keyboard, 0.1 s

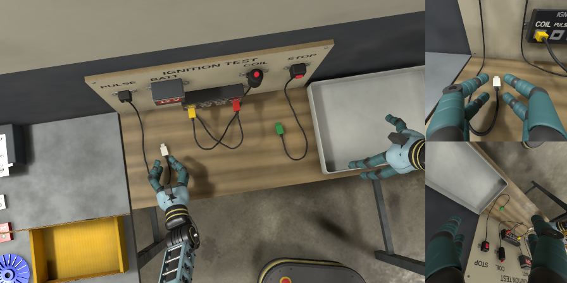R 351 994 121, -27 94 22, -64 0 -77, 112, tips 19 -66 131, 19 66 131, -19 66 131, -19 -66 131. L -136 1267 103, -24 40 88, 97 0 26, 23, tips 19 19 131, 19 -20 131, -19 -19 131, -19 19 131. Base. Camera 1317, -1 99 13, 100 1 0

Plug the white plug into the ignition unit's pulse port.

L> a1 f4 w6
